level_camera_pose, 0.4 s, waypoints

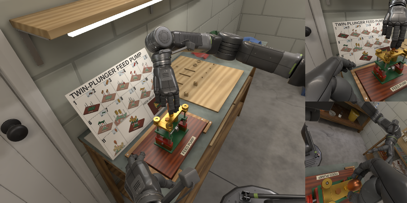R 31 416 451, 0 100 -1, 15 -1 -99, 30, tips 15 24 125, 24 69 125, 6 69 125, -10 40 66, -21 39 60. L -27 458 240, 29 79 54, 73 18 -66, 96, tips 15 12 123, 21 -106 124, 4 -106 125, -13 -107 122, -28 -104 102. Base. Camera 610, -5 65 75, 100 8 0
R508604363500600499515499401030t500500500i500500500m500500500r500500500l500500500 L493614310529579554573518434096t500500500i500500500m500500500r500500500l500500500 B500500500

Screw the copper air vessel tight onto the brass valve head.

R508604363500600500515500401021t500506500i500495500m500496500
